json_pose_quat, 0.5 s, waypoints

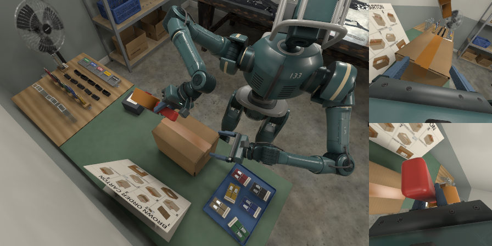R 494 -337 1274, 38 -64 -67, 41 -53 74, 22. L 438 -110 1109, 6 -94 -33, -100 -7 3, 102. Base. Camera 791 -52 1830, -45 -27 -85, -48 88 -3
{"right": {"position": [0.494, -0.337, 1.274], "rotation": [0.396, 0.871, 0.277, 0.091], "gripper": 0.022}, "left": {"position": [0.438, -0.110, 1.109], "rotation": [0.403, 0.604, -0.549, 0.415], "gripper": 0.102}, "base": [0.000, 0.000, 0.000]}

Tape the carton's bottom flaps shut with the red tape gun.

{"right": {"position": [0.494, -0.453, 1.223], "rotation": [0.397, 0.842, 0.366, -0.016], "gripper": 0.002}, "left": {"position": [0.474, -0.085, 0.998], "rotation": [0.481, 0.506, -0.587, 0.409]}}
